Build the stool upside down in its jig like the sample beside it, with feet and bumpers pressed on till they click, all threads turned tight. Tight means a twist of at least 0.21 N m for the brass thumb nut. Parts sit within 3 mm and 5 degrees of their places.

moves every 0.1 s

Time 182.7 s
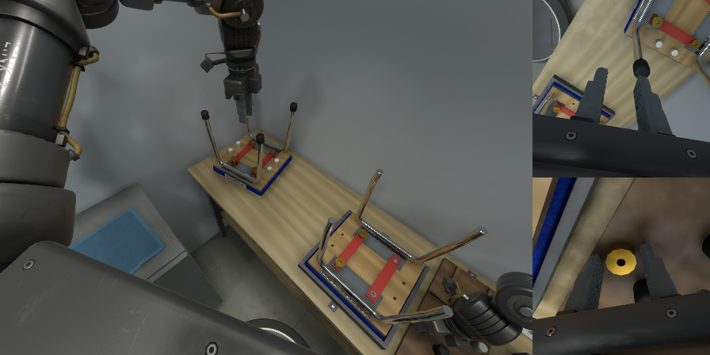C549 R608684268500600500600500498039e649576240 L482590383500600500534500594029e436508342

hold
hold
hold
R500500500500500500493
R500500500500500500504
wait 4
R500492500
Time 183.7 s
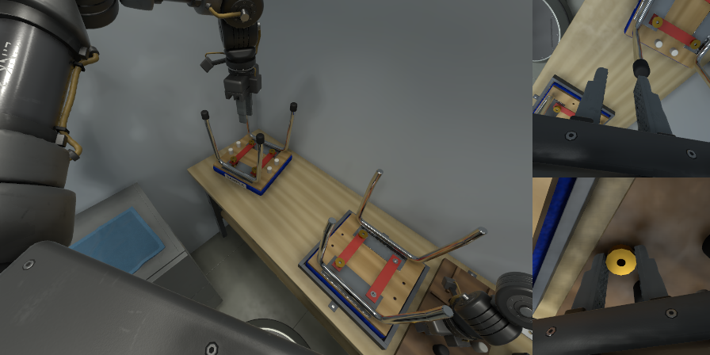C549 R608684268500600500600500498029e649576240 L482590383500600500534500594029e436508342

R500483501500499500500
R500476505500494500500
R499472510500488500500
R499472518499479500500
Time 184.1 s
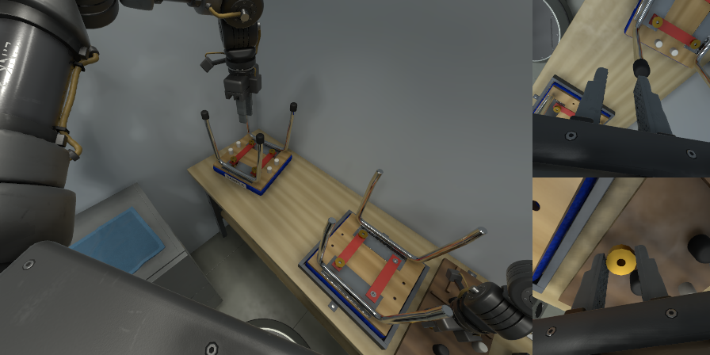C549 R608675270500600501600500507029e650570240 L482590383500600500534500594029e436508342

R499476525499471499500
R497480529500466500500
R494484530500465500500e492488527
R490490530500465500500e489491531
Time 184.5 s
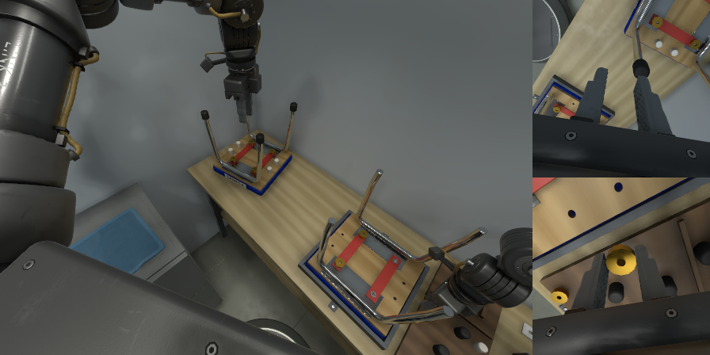C549 R606666283500600500583500555029e648565249 L482590383500600500534500594029e436508341

R487493530500464500500e487494532
R486496530500463500500e486495531
R486496530500464500500
R487495531500466500500
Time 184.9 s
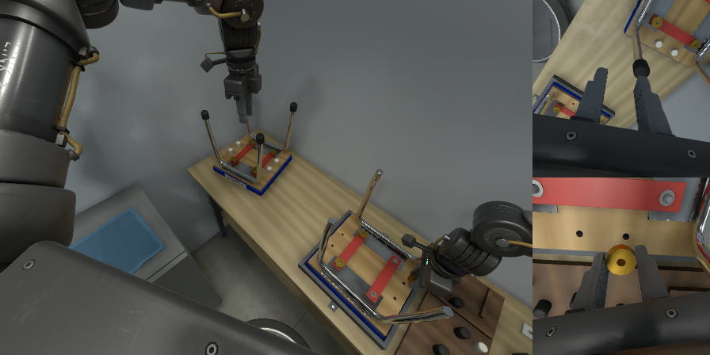C549 R601664296500600500544500590029e642563263 L482590383500600500534500594029e436508341

R489494531500469500500
R496490531501476500500
R502487531501484500500
R505491524500493500500
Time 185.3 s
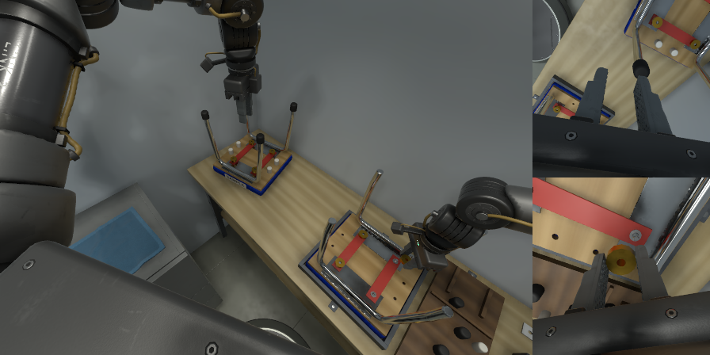C549 R600660308500600500515500599029e637559271 L482590383500600500534500594029e436508341

R505496517
R504499508
R502499503
hold
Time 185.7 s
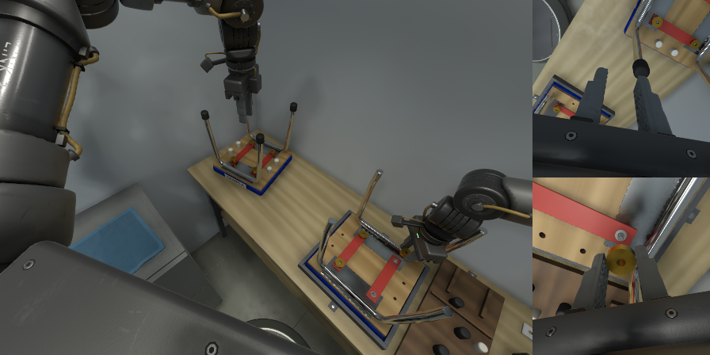C549 R601660312500600500514500599029e636559273 L482590383500600500534500594029e436508341

hold
R499500499500499500500
hold
hold
R500506500
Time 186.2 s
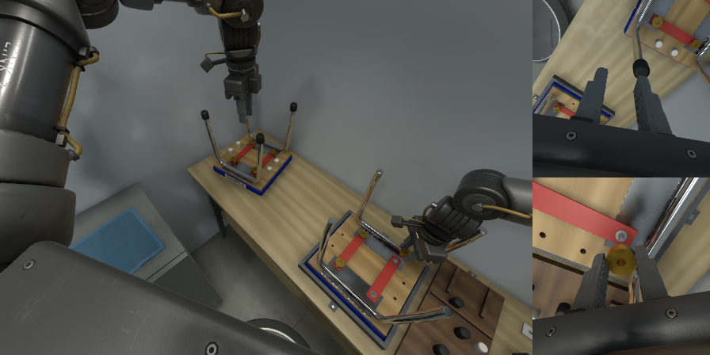C549 R601660312500600500514500599029e636559273 L482590383500600500534500594029e436508341

R500513499
R500519499
R500521500
R500520500
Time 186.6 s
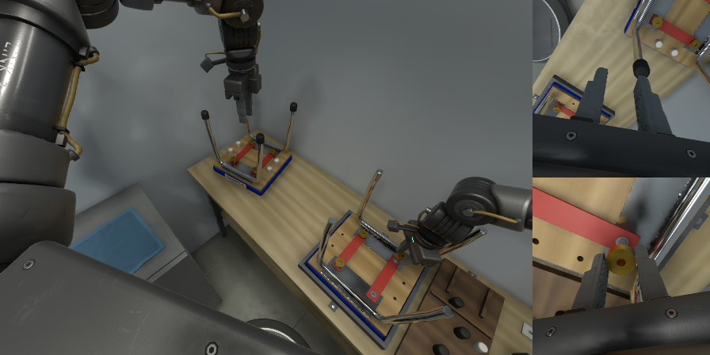C549 R601667311500600500514500599029e634563274 L482590383500600500534500594029e436508341

R500517500
R500512500
R500508499
R500504500
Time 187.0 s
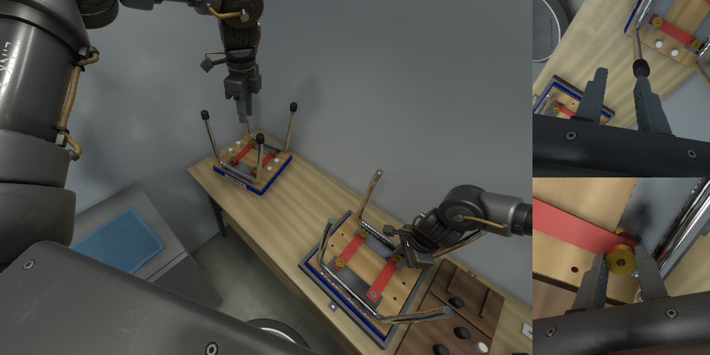C549 R601672311500600500514500599029e633567274 L482590383500600500534500594029e436508341

hold
hold
hold
R500501500500509500500
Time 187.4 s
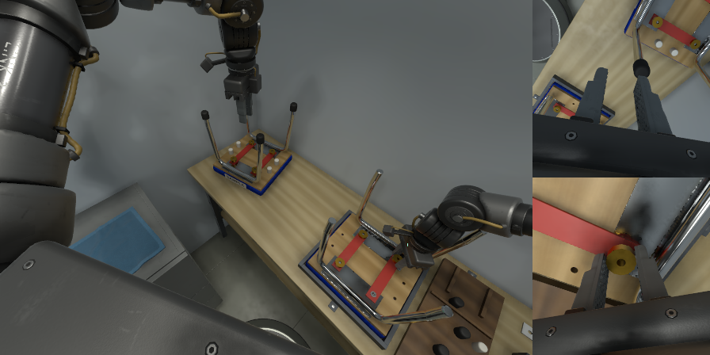C549 R601673312500600500515500599029e633567275 L482590383500600500534500594029e436508342

R500501500500519500500
R500501500500532499500e499504500
R500501500501544497500
R500501500501550495500
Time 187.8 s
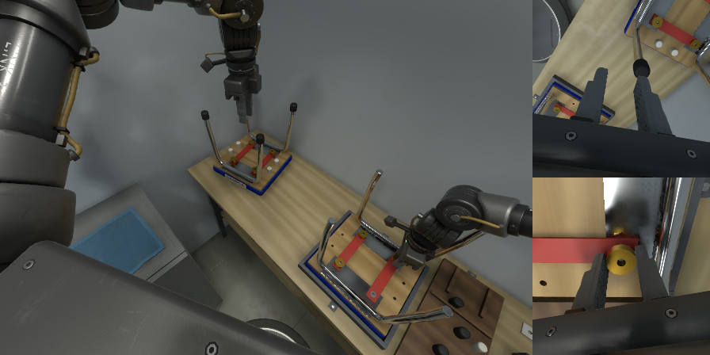C549 R601673312503600500561499579029e633569274 L482590383500600500534500594029e436508342

R500500500502551494500
R500500500503552495500
R500500500504552496500
R500500500504552497500e499507499
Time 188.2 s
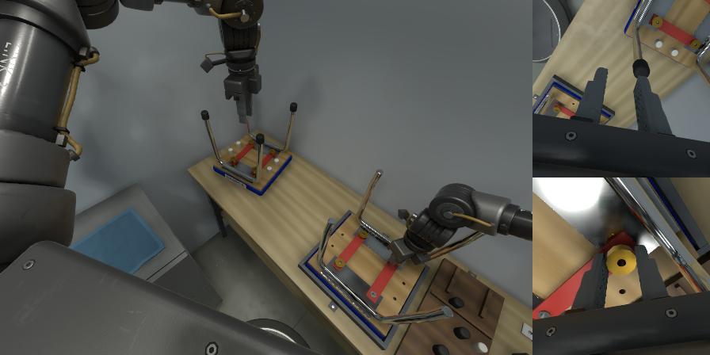C549 R601673311507600499598493517029e632573275 L482590383500600500534500594029e436508342

R500500500504551498500
R500500500505551498500
R500499500504550498500
R500499500504551498500e499501501
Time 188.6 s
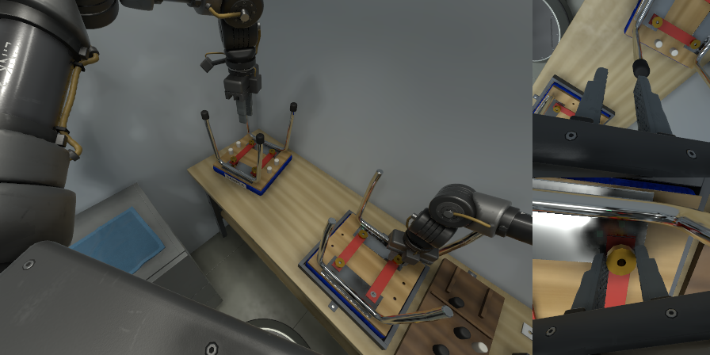C549 R601673312508600499584493447029e632576273 L482590383500600500534500594029e436508341

R500499500504548499510e499496503
R500499500503530499507
hold
R500500499500502500500
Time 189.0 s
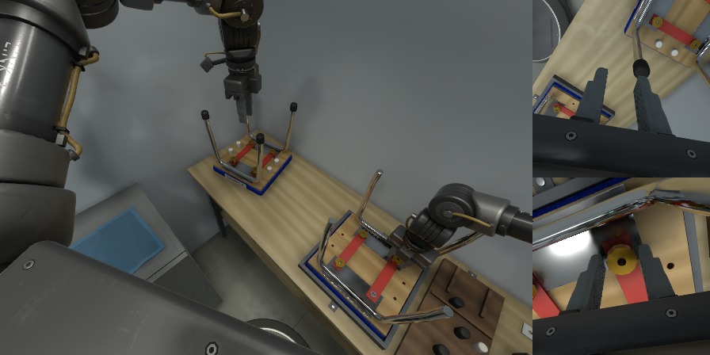C549 R601672312509600499560494420036e632575274 L482590383500600500534500594029e436508341

R500500499499497500500
R500500500498478500500
R500500500496458500500
R499500500495448501500e498490506
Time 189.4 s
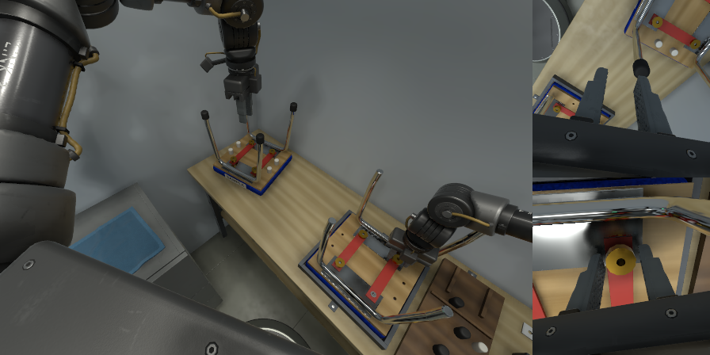C549 R601672311509600499581492441036e632574274 L482590383500600500534500594029e436508341

R499500500495446501500
R500499500496446501500
R501500499496446501500
R501500500496446501500
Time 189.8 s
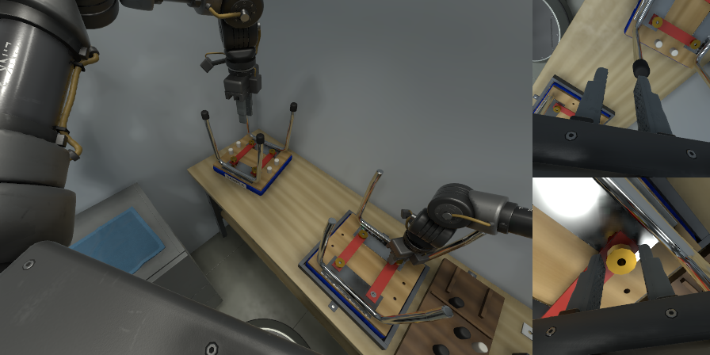C549 R601673311508600499597492525036e631571276 L482590383500600500534500594029e436508342

R500500500495446501500e497488507
R499499500495446500500
R499499501496450500487
R500500500497468501500
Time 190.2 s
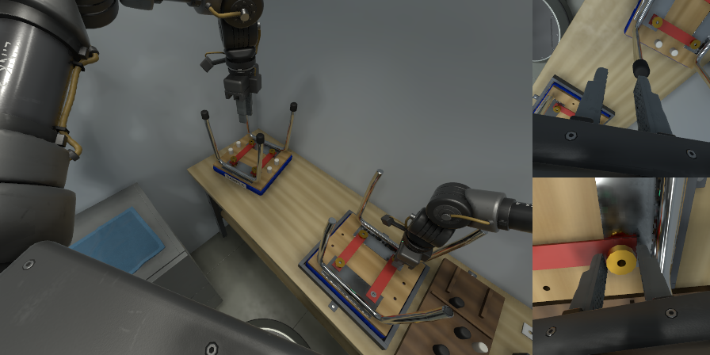C549 R601672312509600499555496584029e630566279 L482590383500600500534500594029e436508341

R500500499499488501500
R501500499500498500500
R501500499501503499500
R501500499502522499494
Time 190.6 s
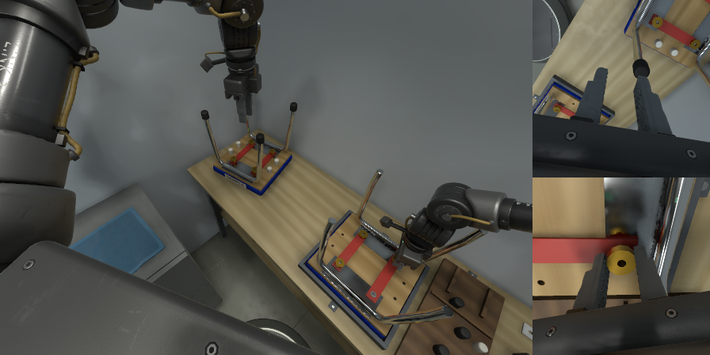C549 R601672312508600499554496584027e630566279 L482590383500600500534500594029e436508341

R501500499504542499500
R501500499505553499500
R501500499506554499500
R500500499505555498500
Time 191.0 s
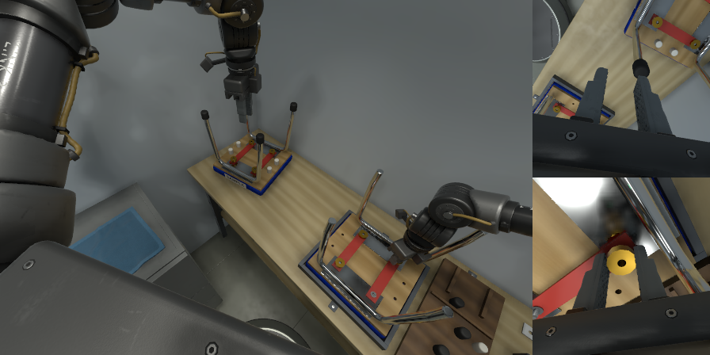C549 R600672312507600499596493526027e631570276 L482590383500600500534500594029e436508341

R500500499505555498500e500506498
R500500499505556498500
R500500499505555498500
R500500499504555499500
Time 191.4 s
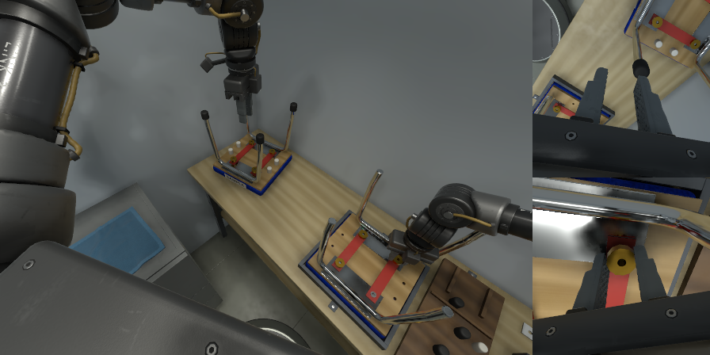C549 R601672312508600499586493449027e632573275 L482590383500600500534500594029e436508341

R500500499504551499510
R500500499502533499509
hold
hold
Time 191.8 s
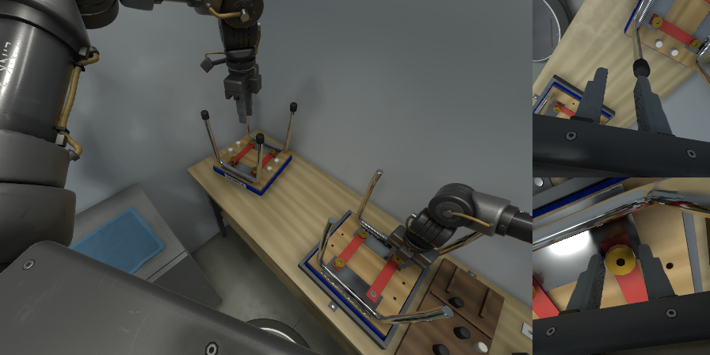C549 R601673312508600499560494420036e632576274 L482590383500600500534500594029e436508342

R499500500500496500500
R500500500498478500500
R500500500497459500500
R500500500496448501500
